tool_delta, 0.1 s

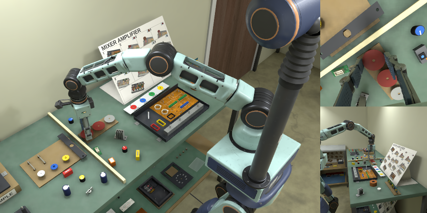R -311 1018 937, 0 100 1, -44 -1 90, 54. Base. Camera 1904, 0 68 73, 100 -1 0

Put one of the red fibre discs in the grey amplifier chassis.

R499500475500500500490 B500500500
